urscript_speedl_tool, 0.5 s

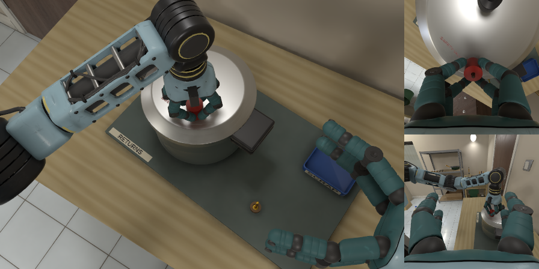R 93 371 98, -86 7 51, 51 4 86, 112, tips 19 -66 131, 19 66 131, -19 66 131, -19 -66 131. L -44 594 315, 0 100 0, 98 0 19, 18, tips 19 18 131, 19 -16 131, -19 -6 129, -19 12 130. Base. Camera 807, -4 92 40, 100 5 0

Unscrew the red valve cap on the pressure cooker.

speedl(in_tool([0.000, 0.000, 0.000, 0.00, 0.00, 0.00]), a=5) # right
rq_move(0) # right
set_thumb([0.000, 0.000, 0.000]) # right
set_index([0.000, 0.000, 0.000]) # right
set_middle([0.000, 0.000, 0.000]) # right
set_ring([0.000, 0.000, 0.000]) # right
speedl(in_tool([0.000, 0.000, 0.000, 0.00, 0.00, 0.00]), a=5) # left
rq_move(255) # left
set_thumb([0.000, -0.012, -0.003]) # left
set_index([0.000, 0.029, -0.009]) # left
set_middle([0.000, 0.023, -0.007]) # left
set_ring([0.000, -0.029, -0.008]) # left
set_base([0.000, 0.000, 0.000])
